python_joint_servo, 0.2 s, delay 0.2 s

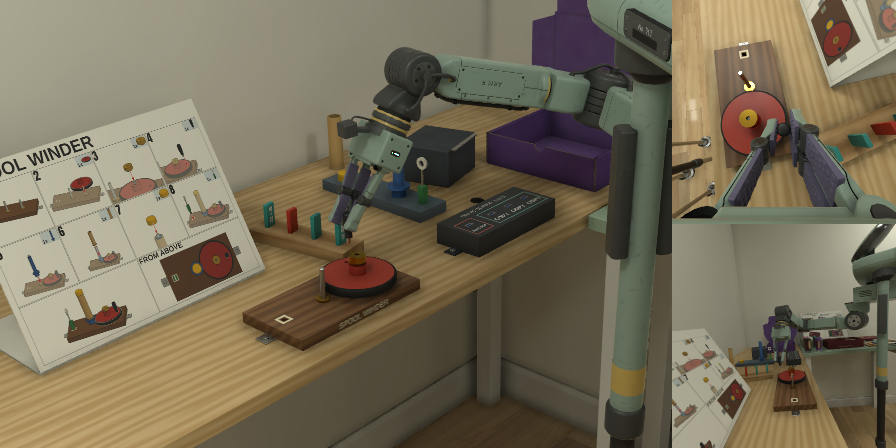R joints 6 85 -75 114 -85 75 -6, 469 453 103, -20 48 -85, 92 39 0, 14. Torso joints 615. Base. Camera -1115 682 796, 91 -12 -40, -15 -99 -5
arm.servo_j([0.109, 1.492, -1.305, 1.984, -1.481, 1.302, -0.104])
arm.gripper.move(0.014)
torso.move(0.615)
base.move(0.000, 0.000, 0.000)

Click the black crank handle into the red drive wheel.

arm.servo_j([0.092, 1.478, -1.337, 2.009, -1.514, 1.275, -0.068])
arm.gripper.move(0.009)
